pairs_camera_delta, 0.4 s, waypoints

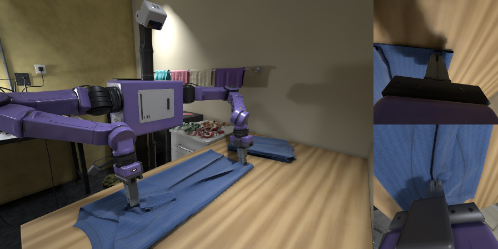R -170 242 538, 17 98 8, 68 -5 -73, 4. L 272 173 822, 11 98 14, 69 2 -73, 5. Base. Camera 1230, 1 -97 -26

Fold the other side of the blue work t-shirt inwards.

R: position x=+0 y=-1 z=+0 grip=+14 | L: position x=+0 y=+0 z=+0 rotation rx=+0.3 ry=-0.2 rz=+0.3 grip=+19 | base forward=+0 left=+0 turn_left=+0.0
